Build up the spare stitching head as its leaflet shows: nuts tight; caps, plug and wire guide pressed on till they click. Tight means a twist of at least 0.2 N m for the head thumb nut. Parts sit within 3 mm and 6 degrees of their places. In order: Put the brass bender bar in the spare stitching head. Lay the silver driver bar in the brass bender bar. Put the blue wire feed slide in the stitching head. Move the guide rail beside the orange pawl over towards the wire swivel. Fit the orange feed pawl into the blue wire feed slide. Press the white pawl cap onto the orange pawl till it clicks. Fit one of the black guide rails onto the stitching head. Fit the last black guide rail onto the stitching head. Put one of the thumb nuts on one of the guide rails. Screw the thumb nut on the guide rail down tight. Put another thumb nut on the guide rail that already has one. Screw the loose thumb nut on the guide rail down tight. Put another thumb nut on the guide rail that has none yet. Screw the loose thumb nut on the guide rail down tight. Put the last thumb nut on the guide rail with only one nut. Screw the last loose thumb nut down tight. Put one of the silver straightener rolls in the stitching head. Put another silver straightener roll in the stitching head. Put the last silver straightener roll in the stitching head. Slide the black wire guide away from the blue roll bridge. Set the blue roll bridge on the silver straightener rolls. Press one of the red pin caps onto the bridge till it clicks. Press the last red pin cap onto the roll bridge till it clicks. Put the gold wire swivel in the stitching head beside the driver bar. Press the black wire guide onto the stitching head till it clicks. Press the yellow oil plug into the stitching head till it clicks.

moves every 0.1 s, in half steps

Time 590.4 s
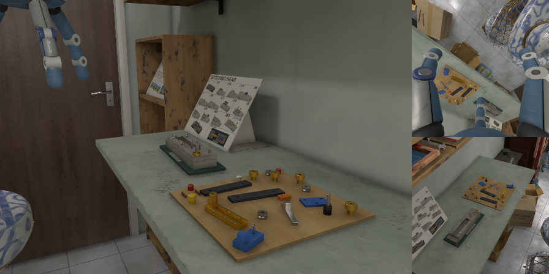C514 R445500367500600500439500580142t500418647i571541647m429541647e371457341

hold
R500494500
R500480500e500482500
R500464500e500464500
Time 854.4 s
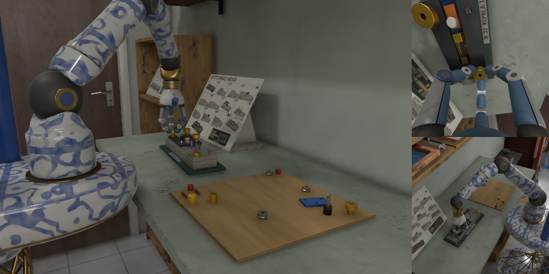C514 R472562549499600500409499540019t500482646i515509646m486511646e460458478

R502498499501614502500
R500498497500612503500
R500498497498612501500
R499498498498612501500
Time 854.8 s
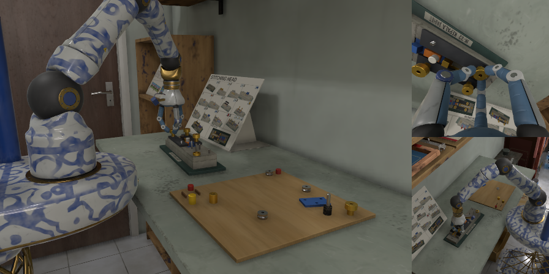C514 R472562549499600500469499595019t500482646i515509646m485511646e454456481

R499498498500614500500m516484489
R500498497500614500500
R500498497498612501500
R500498497500612503500
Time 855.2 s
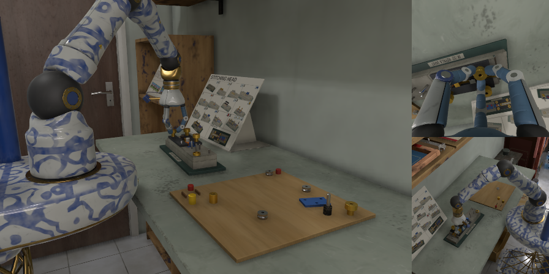C514 R472562549499600500549500587019t500482646i515509646m485510646e448455483

R499498498501612502500
R499498498500612500500
R499498498498612501500
R499498498498614501500e466502515
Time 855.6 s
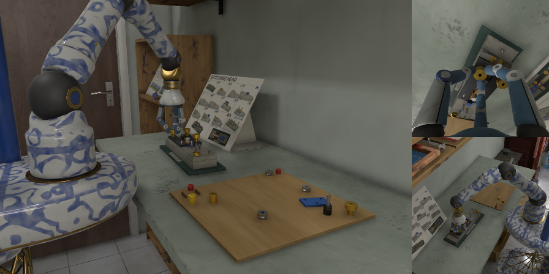C514 R472562549499600501597501522019t500482646i515509646m485510646e443455485

R499498498498614501500i483492491m516484489
R499498498498612501500
R499500498498612501500
R499500498500612500500
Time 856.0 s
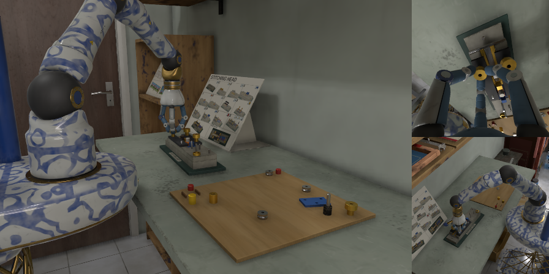C514 R472562549498600500582502443019t500482646i515509646m485510646e436456488

R499500498500612500500
R499500498498606501500
R499500498498568501500
hold
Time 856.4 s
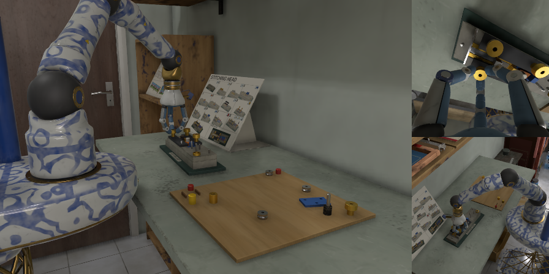C514 R472562549498600501526501403019t500482646i515509646m485509646e432457491

hold
hold
R499498498500496500500t500508497i491495496m509492495
R499498498500494500500t500499500i499500500m501500500
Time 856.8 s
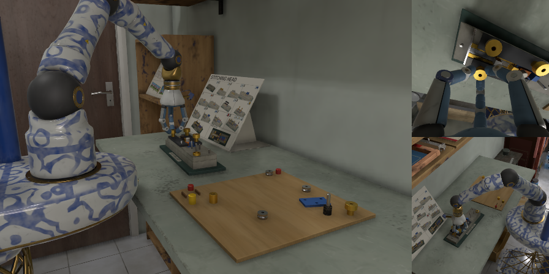C514 R472562549499600501525501403020t500482647i515509646m485509646e432457491

R499498498500490500500i501500500m499500500
R499498498500478500500t500499500i501501500m499501500
R500498500500446500500t500499499i501501499m498501499
R500498500502414499500t500498499i502501499m498501499
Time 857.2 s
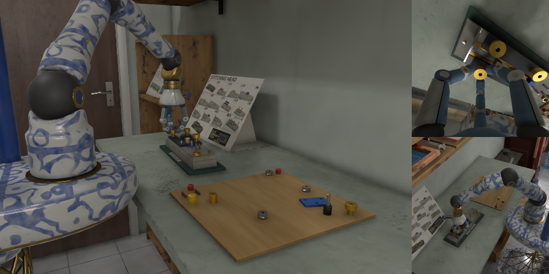C514 R472561549498600500545501410024t500479647i517511646m483510646e433456490

R500498500502396499500t500495499i505502500m496502500
R500498500502392499500t500496500i506502500
R500500500502392499500i504502501m497502501
R502500499502394499500i501500500
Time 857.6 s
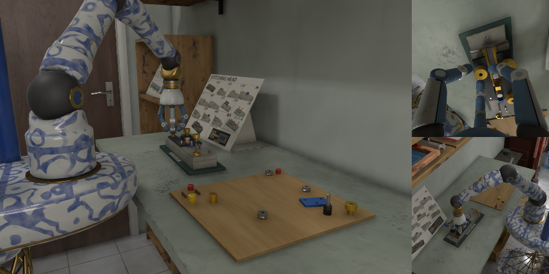C514 R472561549499600501595501468033t500475646i522513646m480512646e438455487

R502500499502394499500
R500498500500394500500i499500500
R500498500500394500500
R500500500502394499500
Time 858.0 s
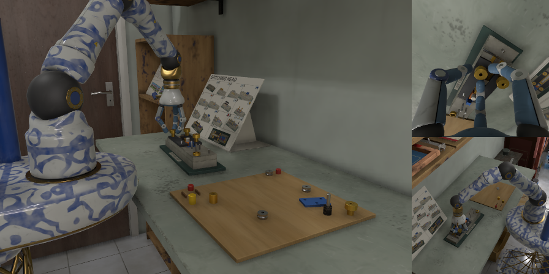C514 R472561549498600500590501544034t500475646i522513646m479513647e444455485

R500500500502392499500
R500498500499392498500
R502500499499394498500
R502500499500394500500
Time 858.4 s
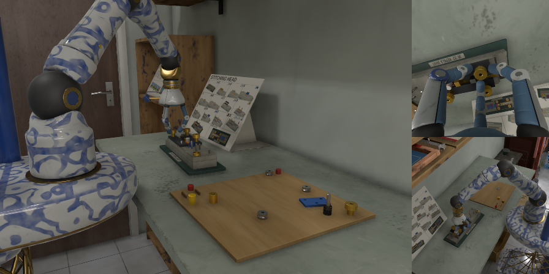C514 R472561549499600500531500595034t500475646i522513646m479513647e449455483

R500500500500394500500
R500500500502394499500
R500500500502394499500
R500500500500392500500
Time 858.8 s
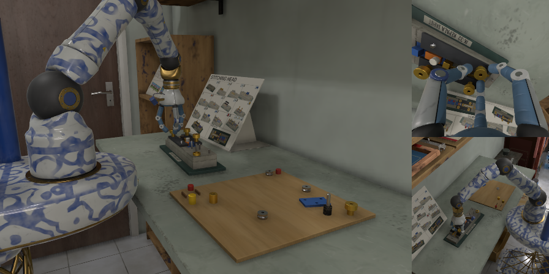C514 R472561549499600501455499589034t500475646i522513646m479513647e455456480

R500500500500392500500
R500500500500394500500
R499500498500394497500
R500500500500394497500
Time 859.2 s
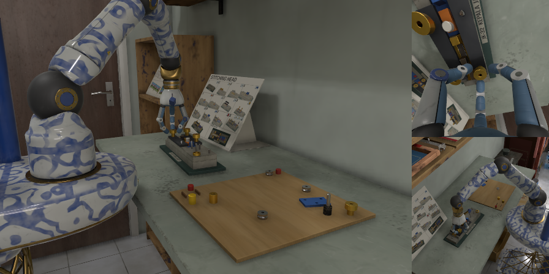C514 R472561549499600500405499530034t500475646i522513646m479513647e461458478

R500502500500394500500
R502502499500394500500
R502504499500394500500
R500502500502392499500t500502500i498499500m503498500
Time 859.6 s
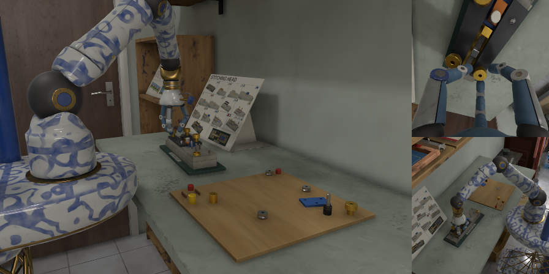C514 R472562549498600500411499454034t500475646i522513646m479513647e467461476

R498502501502392499500t500505500i496498500m505497500
R499502498499400498500
R500504500499438498500t500505500i496498500m505497499
R500502500500484500500t500505500i496497500m505497500
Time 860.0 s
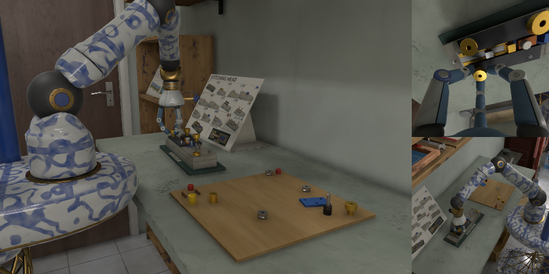C514 R471562549499600500458500409025t500480647i518511646m483510647e471464475

R500502500501540502500t500505500m501499500
R502500499501584502500t500501500i500499500m501499500
R500500497500606500500t500506497i493496496m508494495
R499500498500610500500t500512494i486493492m516490491
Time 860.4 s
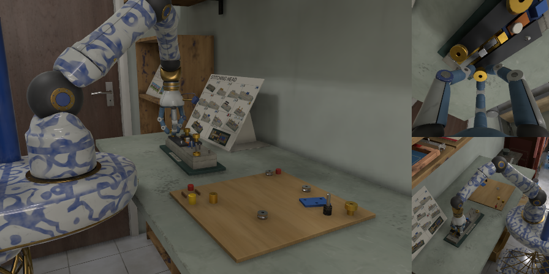C514 R472563549499600501420499440022t500481647i517509646m484510647e468461476

R500500500498608501500t500516492i481491490m520488488
R500500500500608503500i483492491
R500498497500608500500
R500498497500606500500
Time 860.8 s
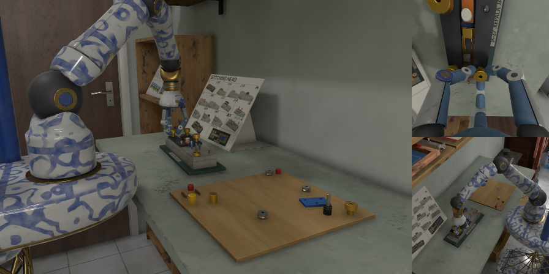C514 R472563549499600501401499515019t500482646i515509645m485509646e462459478

R499498498498606501500i484491491m518488489
R499498498500608503500
R499498498500608500500
R499498498500608500500
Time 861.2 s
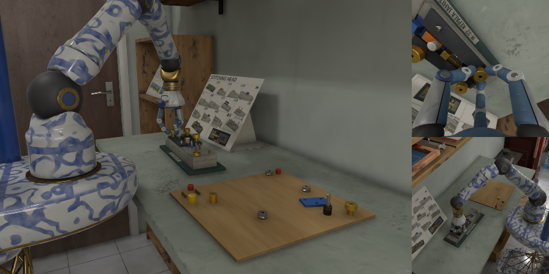C514 R472563549499600501441499581019t500482646i515509645m485509646e456457480

R499498498498606501500
R499498498500606503500
R499498498500608503500
R499498498498608501500m519487488
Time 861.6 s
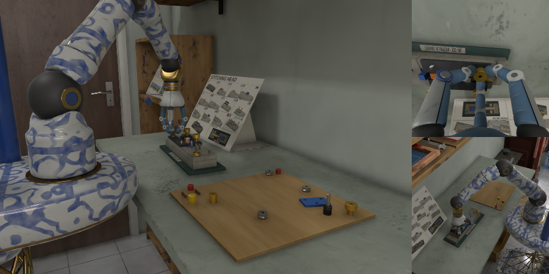C514 R472563549498600501517500599019t500482646i515509646m485509646e451456482

R499498498498608501500
R499498498500606500500
R499498498500606500500
R499498498500600500500
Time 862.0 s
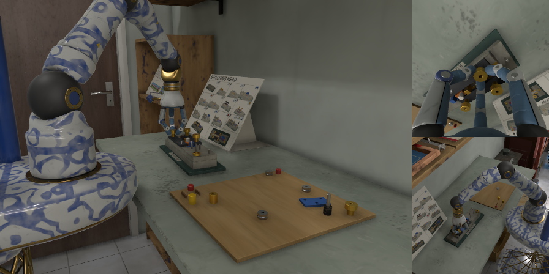C514 R472563549499600501582501557019t500482646i516509646m485509646e445455485

R499498498500564500500
R499498498500524500500
hold
Ri482492491m518487488
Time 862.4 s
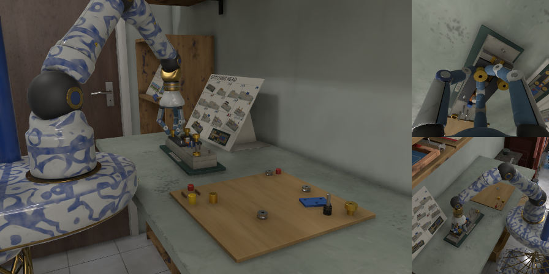C514 R472563549499600501595501532019t500482646i516509646m485509646e443455486

R499498498500504500500t500517491i479490488m521485485
R499500498500526500500t500524485i470485479m529480476
R499500498498552501500t500525485i469484478m530479475
R499500498500564503500t500525485
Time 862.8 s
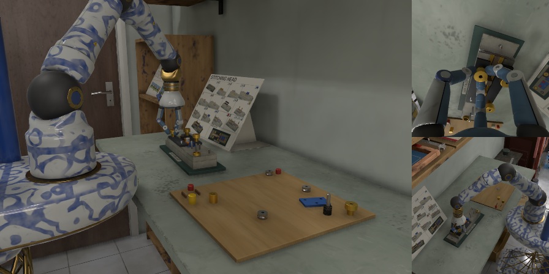C514 R472563549499600500600501507018t500483646i515510646m486509646e442455486

R500500500500562500500m530479475
R499500498500538500500t500522487i472485481m528481478
R499500498500514500500t500524486i471485479m529480476
Rt500521488i473486482m526481479
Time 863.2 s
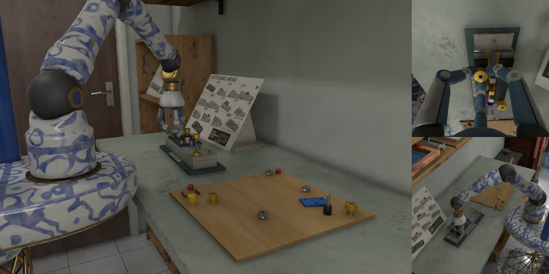C514 R472563549499600501599501484018t500483646i516509646m486509646e440456487

Rt500524486i470485479m529480476
R500500500500504500500t500525485i469484477m530479475
R500500500500528500500
R499500498498552501500
R499500498498564501500t500523487i471486481m528480478
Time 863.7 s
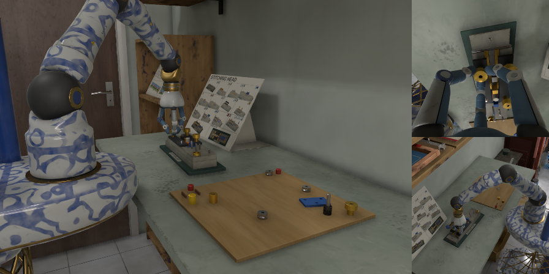C514 R472563549499600500594501465018t500483646i516509646m486509646e438456488

R499500498500562500500t500519490i475489485m523482483
R499500498500540500500t500521488i472488482m525480480
Rt500524486i469487479m527478477
Rt500525485i466487477m528477475
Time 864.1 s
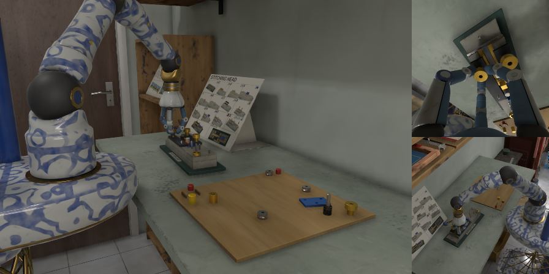C514 R472563549499600500580501439019t500483646i517508646m487510646e436456489

hold
R500500500500504500500
R500500500500522500500i466488477m527476476
R500500500500542503500
